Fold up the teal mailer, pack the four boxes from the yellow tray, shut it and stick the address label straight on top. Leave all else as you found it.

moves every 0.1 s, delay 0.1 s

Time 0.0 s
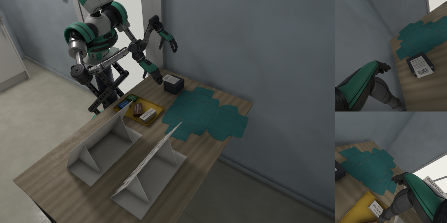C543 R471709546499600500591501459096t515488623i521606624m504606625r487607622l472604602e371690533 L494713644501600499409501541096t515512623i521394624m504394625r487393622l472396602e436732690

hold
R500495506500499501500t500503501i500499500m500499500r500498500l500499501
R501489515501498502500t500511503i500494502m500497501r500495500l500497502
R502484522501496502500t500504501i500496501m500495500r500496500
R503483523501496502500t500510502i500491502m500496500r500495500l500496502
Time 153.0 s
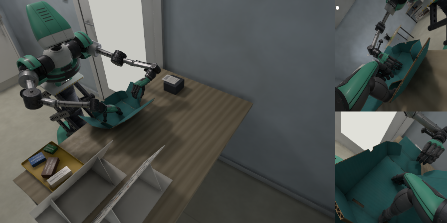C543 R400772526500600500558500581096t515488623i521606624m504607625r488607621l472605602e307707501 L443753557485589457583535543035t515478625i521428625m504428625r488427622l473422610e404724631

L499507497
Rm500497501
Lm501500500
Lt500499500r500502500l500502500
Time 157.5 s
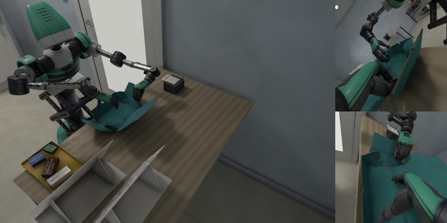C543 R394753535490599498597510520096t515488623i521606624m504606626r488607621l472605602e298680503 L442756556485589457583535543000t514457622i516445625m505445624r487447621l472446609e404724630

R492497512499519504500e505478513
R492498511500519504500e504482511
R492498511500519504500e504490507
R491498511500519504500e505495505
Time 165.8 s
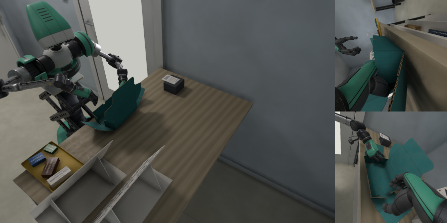C543 R373730515503600501595497532052t515514625i521581625m504581625r487582622l472583609e266689497 L428761559567544441566500575000t515457622i519445624m505446624r488448621l472446609e385759680

R483502468503482494500t500499500m500499500r500499500
R482503467503482494500t500499500i500499500r500499500l500499500
R482504466503482494500m500499500e492510500
R482504466504482495500r500498500l500499500
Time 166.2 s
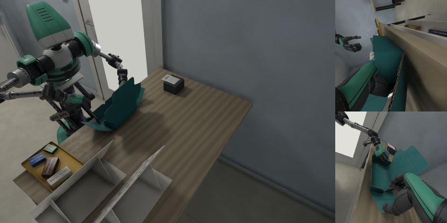C543 R366731502511599507583487555051t515514625i521579625m504580625r487581622l472582609e260696496 L428761559567544441566500575000t515457622i519445624m505445624r488448621l472446609e385759680

R483505466505482495500t500505500i500498500m500498500r500499500
R484508467505483495500t500500499i500499500m500499500r500499500l500499500
R485516467506484493500t500505500i500497500m500498500r500499500
R488526469508486493500t500499500i501500500m500499500
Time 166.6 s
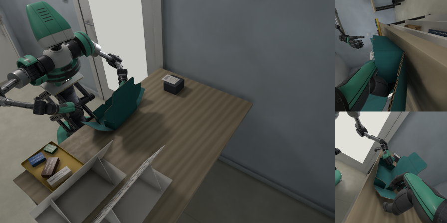C543 R358736487518596520564473572046t515517624i521577625m504578625r487579622l472581609e263699495 L428761559567544441566500575000t515457622i519445624m505446624r488448621l472446609e385759680

R493540474510491492500i500501500
R498546482510496492500i500501500
R500534491506499495500
hold
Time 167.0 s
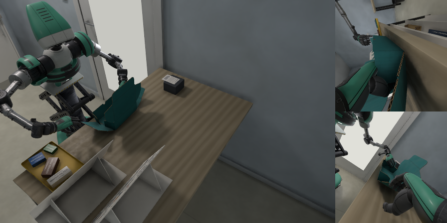C543 R357750482525591532556459572047t515516625i521578625m504578625r487579622l472581609e268706494 L428761559567545441566500575000t515457622i519445624m505446624r488448621l472446609e385759680

hold
hold
hold
L500504500498500497500
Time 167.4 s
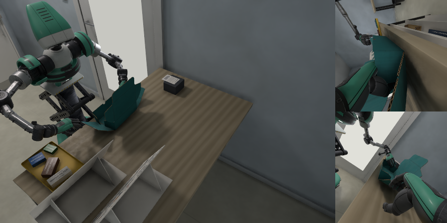C543 R357750482525591532556460572048t515515625i521578625m504578625r487579622l472581609e268706494 L428761559567544441566500575000t515457622i519445624m505446624r488448621l472446609e385759680

L500504500497499496500
R500500500 L500505500496498495500
L500506500496498494500
L500507500496498494500
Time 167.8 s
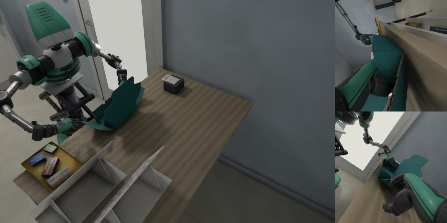C543 R357750482525592531556460572048t515515625i521578625m504578625r487579622l472581609e268706494 L427760559570539441564501577000t515457622i519446624m505445624r488448621l472446609e383760681

L500509499497498494500
Lt504473486i500515494m500506497r500503499
L501510499498499496500
hold
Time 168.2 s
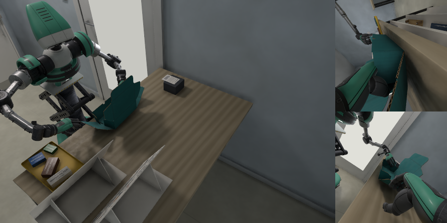C543 R357750482525592531556460572048t515515625i521578625m504578625r487579622l472581609e268706494 L427759559572537441563501577000t515457622i518445625m504445624r488448621l472446609e382761682

hold
R509485495497499503500t500497500i500502500m500503500r500502500l500502500e510501500 L501510498500500498500
R518470492494499505500 L501509498501500500500
R523464494493499506500t500495500i500505500m500505500r500505500l500504500 L501508499502499501500
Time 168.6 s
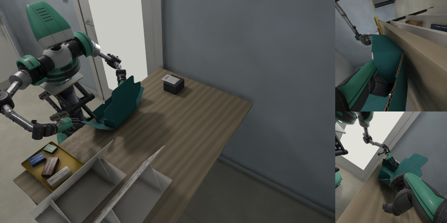C543 R360745480522593528557464574051t515514625i521580625m504580625r487580622l472583609e272706494 L427760559571539441564501577000t515457622i518445625m504445624r487448621l472446609e383760681

R522467499493501506500t500498500i500502500m500502500r500502500l500502500 L501507499502499502500
R519474508493504506500t500495500i500506500m500505500r500506500l500505500 L500505499502499502500
R518480517493508505500t500498500i500502500m500502500r500502500l500502500 L500504499502500502500
R516487526493511505500t500494500i500506500m500506500r500506500l501503500
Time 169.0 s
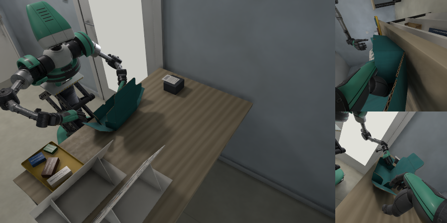C543 R368734482514597518563477574060t515509625i521585626m504585625r487585622l472588610e278700494 L428761559569546443563501577000t515457622i518445625m504445624r487448621l472446609e385760679

R516491533494514505500t500498500i500502500m500502500r500502500e485490501
R516494537494515505500t500493500i500506500m500506500r500506500l500506498e489487501 Li502517492r501503499
R516495538495516505500t500497500i500503500m500503500r500503500l500503499
R516496538495516506500t500493500i500506500m500507500r500506500l500506498
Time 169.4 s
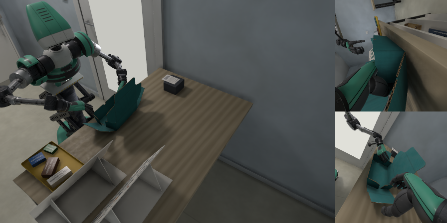C543 R375731496509599507579489561071t515504625i521590626m504590625r487591622l472592608e273695495 L428761559569545443563501577000t516457622i521445625m504445624r488448621l472446609e385760679

R516497538496516506500t500497500i500503500m500503500r500503500l500503499
R515499537496517506500t500494500i500506500m500506500r500506500l500504498
R513503535497518506500t500497500i500504500m500503500r500504500e509484504
R510506533498518506500t500495500i500505500m500505500r500505500l500504498e510482505
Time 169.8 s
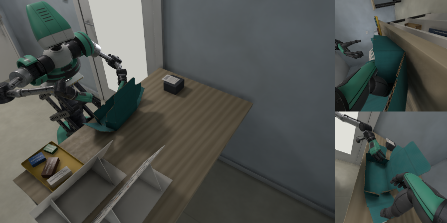C543 R381731512499600500593501538084t515497625i521597626m504596626r487597622l473594607e276690496 L428761559569545443563501577000t516457622i521445625m504445624r488449621l472446609e384760679

R508508530498519506500l499505498 L500503500501500500500
R506511527498519506500t500497500i500503500m500504500r500503500l499506497
R505513526499519506500t500497500i500503500m500504500r500504500l499505498
R505514525500519505500
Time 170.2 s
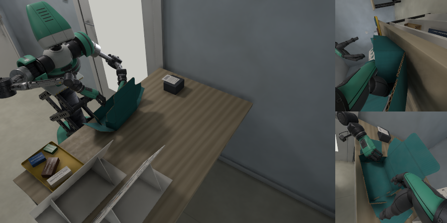C543 R383735522491600498598509515093t515493625i521601626m504601626r487601622l472599605e282684498 L427761559569545444563500577000t516457622i521445625m504445624r488449621l472446609e385760679

R505513525500519505500t500497499i500502499m500503499r500503500l500504498
R504514525500519506500m500502500
R504513525500519506500t500497499i500503499m500503500r500503500l500502499e523484512
R504514524501519506500e525484514
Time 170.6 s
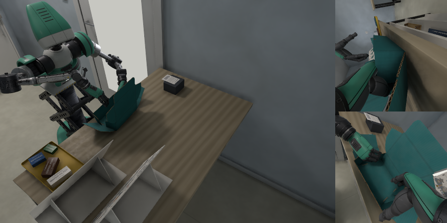C543 R385741533482598502597518485096t515490623i521601626m504605625r487605622l472603603e290678502 L427761559569545444563500577000t516457622i521445625m504445624r488449621l472446609e385760679

R504516523501519505500
R504522520501516505500t500498500i500503499m500502500r500501500l500501499
R503530515501512504500m500501500
R502534508501506502500
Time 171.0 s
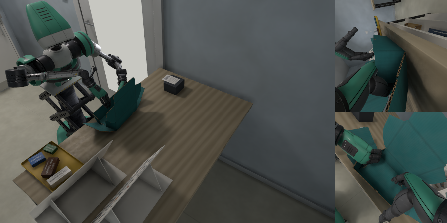C543 R386750540477597508591524467096t515488623i521605624m504606625r487607622l473602604e300676506 L427761559569545444563500577000t516457622i521445625m504445624r488449621l472446609e385760679

R500535503e510509500
R500533500
R500529500
R500523500
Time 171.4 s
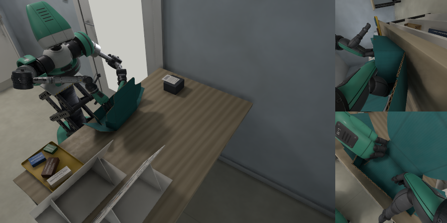C543 R386763541477597508591525466096t515488623i521605624m504606625r487607622l473601604e305680506 L427761559569545444563500577000t516457622i521445625m504445624r488449621l472446609e385760679

R500517500
R500515500
R500513500
R499510500
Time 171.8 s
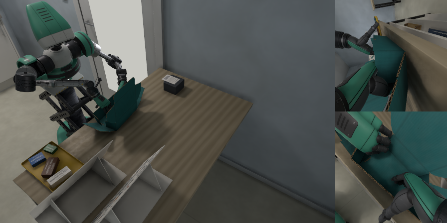C543 R387768541479597508591523466096t515488623i521605624m504604625r487607622l473601604e306682506 L427761559569545444563500577000t517457622i521445625m504445624r488449621l472446609e385760679

Rm500503500
Li498518492
Rm501505501
Rt500502501i500498501m501502502r500498500l499502499 L501503500500499501500
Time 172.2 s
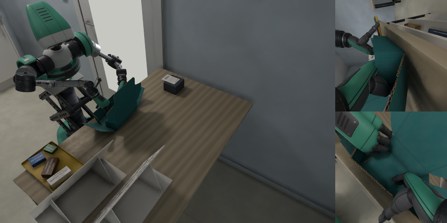C543 R387769541480598507591521465096t515488623i521605624m504603624r487607622l473601604e306682506 L427761559569546444563500577000t515457622i516445624m504445624r488448621l472446609e385760679

R499508500 L501501498503496504500i504514494
R500508499t500504501i500498501m500499501l499500500 L501500497505492507500
R501509499i500496501m500498501r500497500 L501500496505489507500i502516493
R501509499t500508502i500493501m500496500r500494500l500498501 L501501496504488507500i499518492
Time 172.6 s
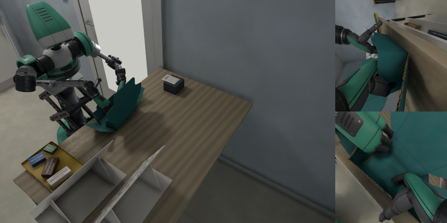C543 R388769540480598507591521465094t515492624i521602626m504600625r487604622l472599605e306683506 L427761558570553452556500583000t517457622i521445625m504445624r488448621l472446609e385762675

R501509499t500519504i499489502m500494501e505502502 L501502498503491505500
R501509499t501522503i500490501m500493501r500494500l500498501e506501503
R501508499t501529501i500488500m500492501r500495500l500497501 L502503500
R500509500t501528499i500487500m500492501
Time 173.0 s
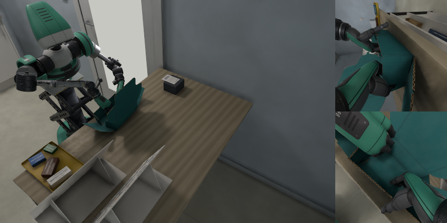C543 R389769540480598507592521466063t515514628i521591628m504593625r487596622l473596607e307682506 L427760558572556459550500587000t516458623i521446625m504445624r488447621l472446609e384763672

R500510500t501521497i500487499m500494500r500497500
R500510499t501516495i500480498m500491500r500495500l499499500
R500510499t502518490i500471494m500477497r500490500l499495501
R501510499t501509494i500481497m500482498r500489500l499495501
